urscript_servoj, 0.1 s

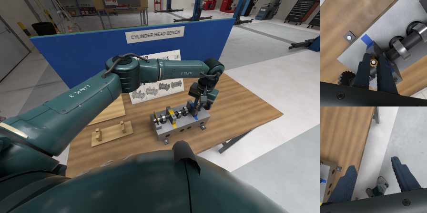R joints 76 80 -39 117 -93 116 62, 376 -418 389, 28 -15 -95, -51 -86 -1, 58. L joints 87 -9 -96 58 -89 83 -137, 487 -109 160, 0 -1 -100, 41 91 -1, 12. Torso joints 462. Base. Head 10 49. Camera 106 14 567, 65 12 -75, 18 -98 0
servoj([1.3234, 1.3944, -0.6835, 2.0364, -1.6243, 2.0177, 1.0760]) # right
rq_move(119) # right
servoj([1.5225, -0.1609, -1.6749, 1.0059, -1.5559, 1.4572, -2.3918]) # left
rq_move(227) # left
set_torso([0.462])
set_base([0.000, 0.000, 0.0000])
set_head([0.1768, 0.8490])

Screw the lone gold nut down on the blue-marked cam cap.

servoj([1.5216, -0.1623, -1.6737, 1.0026, -1.5558, 1.4589, -2.6032]) # left
rq_move(255) # left
set_base([0.000, 0.000, -0.0001])
